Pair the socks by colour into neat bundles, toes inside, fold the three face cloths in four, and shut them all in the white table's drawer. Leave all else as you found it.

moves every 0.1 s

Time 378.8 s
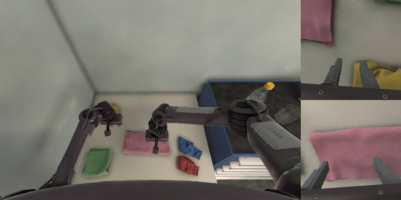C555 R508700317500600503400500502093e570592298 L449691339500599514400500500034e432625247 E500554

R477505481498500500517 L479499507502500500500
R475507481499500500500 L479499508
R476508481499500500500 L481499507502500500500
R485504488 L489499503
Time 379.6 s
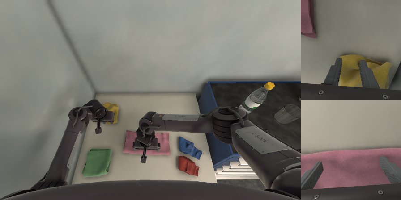C555 R496703308500600500400500502110e560597295 L438691343500598517400500501034e429624248 E500554

hold
hold
hold
hold
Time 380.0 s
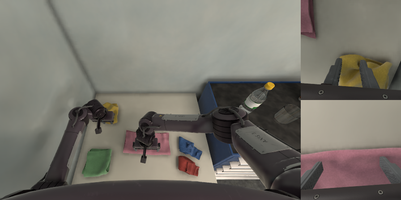C555 R496703308500600501400500502110e560597295 L439691343500598517400500500034e429624248 E500554

hold
R501505501500501500500
R501512503500502500500e492502499
R501515502500502500500
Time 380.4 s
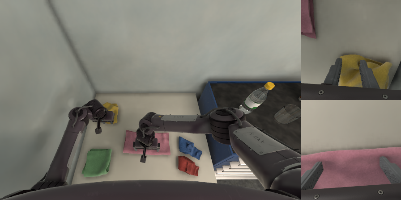C555 R496707309501600500400501504110e559598295 L438691343500598517400500500034e429624248 E500554

R501513502500502500500
R501507500
R501502499
hold
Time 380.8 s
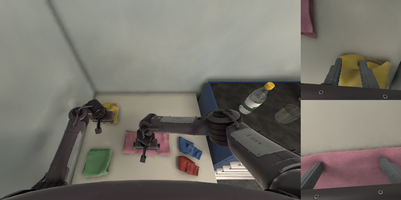C555 R496710309501600500400501505110e557599294 L438691343500598517400500500034e429624248 E500554

hold
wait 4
R501500498
R500500491
R499501483
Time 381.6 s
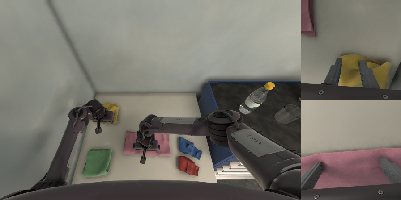C555 R496710307500600500400500505110e557599294 L438691343500598517400500500034e429624248 E500554

R499501479
R499500478500499500500
R500501478
R500501479
